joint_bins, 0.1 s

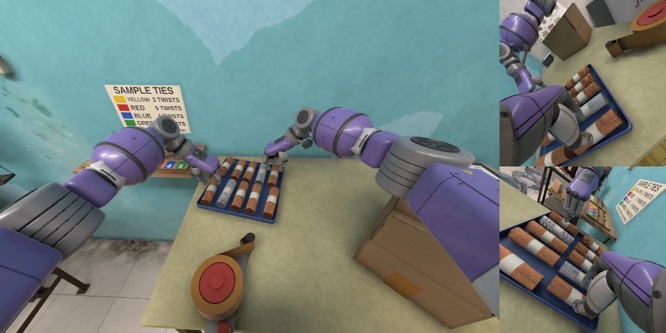R joints 108 33 -83 48 109 -64 -57, 662 -207 59, 1 -8 -100, 44 89 -7, 15, tips 15 26 124, 15 67 125, 7 43 74, -10 40 66. L joints 99 13 -60 44 95 -82 -89, 624 39 61, 18 -5 -98, 33 94 1, 15, tips 15 -26 125, 15 -68 125, 6 -44 74, -10 -40 66. Torso joints 422. Base. Camera 175 -16 458, 78 -15 -60, -19 -98 0

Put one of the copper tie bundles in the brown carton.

127 129 128 129 128 129 128 39 128 128 128 128 128 128 128 128 128 128 128 128 127 128 128 129 128 128 128 39 128 128 128 128 128 128 128 128 128 128 128 128 128 128 128 128
